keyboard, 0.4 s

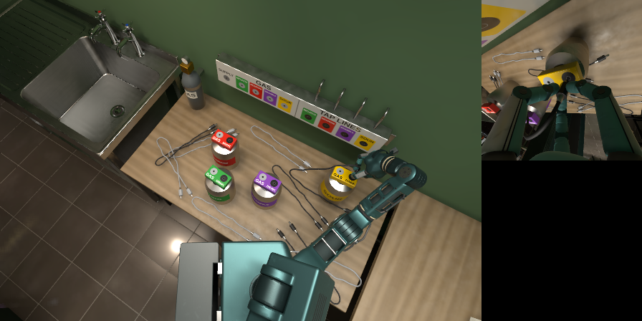R 424 1029 404, -29 95 12, 11 16 -98, 13, tips 0 -13 150, 15 9 151, -13 7 150. Base. Camera 1293, -2 91 41, 100 2 0

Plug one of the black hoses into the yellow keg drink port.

> f10 x13
